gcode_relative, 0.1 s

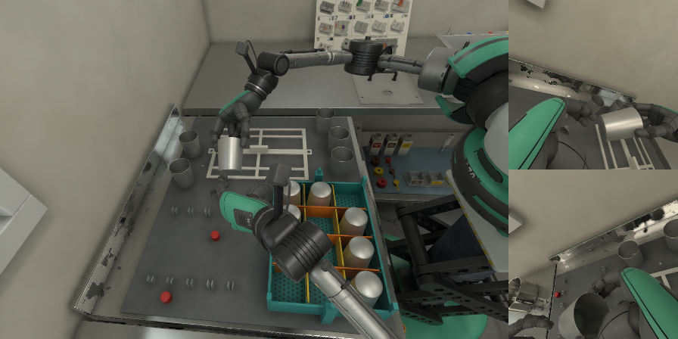R 656 -42 211, -4 91 -41, 90 -15 -42, 51, tips 15 13 124, 24 79 125, 6 79 125, -10 42 57, -22 41 51. L 607 63 212, -3 -91 -41, -99 -3 13, 80, tips 15 1 124, 24 -94 126, 6 -94 126, -10 -41 66, -21 -39 59. Base. Camera 533 398 624, 11 -66 -74, -99 -9 -7

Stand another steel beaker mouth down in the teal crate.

T1 G91 G1 X-4.1 Y2.4 Z8.1 A5.3 B0.8 C-0.5 S36.4
T2 G91 G1 X7.3 Y-0.4 Z8.1 A-5.6 B0.4 C0.6 S79.9
